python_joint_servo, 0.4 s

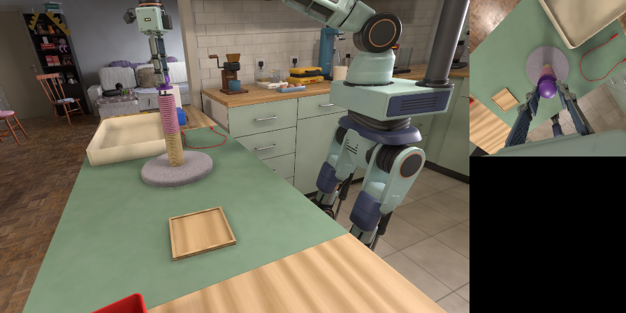R joints 20 58 34 37 -28 90 -167, 687 -111 335, 0 -1 -100, -24 -97 1, 40. Torso joints 443. Base. Camera 627 731 409, -17 -90 -41, -98 21 -5
arm.servo_j([0.347, 1.011, 0.588, 0.646, -0.496, 1.572, -2.910])
arm.gripper.move(0.040)
torso.move(0.443)
base.move(0.000, 0.000, 0.000)

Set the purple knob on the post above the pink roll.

arm.servo_j([0.354, 1.008, 0.584, 0.687, -0.497, 1.536, -2.899])
arm.gripper.move(0.028)
